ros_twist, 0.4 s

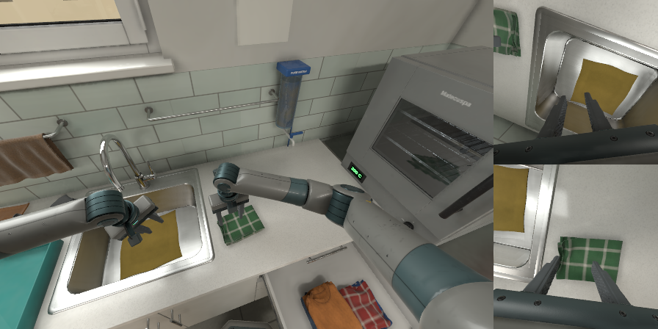R 514 90 985, 4 3 -100, 42 -91 0, 70. L 449 355 1031, 32 1 -95, -73 65 -24, 39. Base. Head 3 45. Camera 137 7 1668, 70 4 -71, 5 -100 0

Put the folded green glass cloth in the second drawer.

right_twist: {linear: {x: 0.002, y: -0.003, z: 0.001}, angular: {x: 0.00, y: 0.00, z: 0.00}}
right_gripper: {position: 0.070}
left_twist: {linear: {x: 0.000, y: 0.000, z: 0.000}, angular: {x: 0.00, y: 0.00, z: 0.00}}
left_gripper: {position: 0.039}
cmd_vel: {linear: {x: 0.000, y: 0.000}, angular: {z: 0.000}}
head: {pan: 0.00, tilt: 0.00}
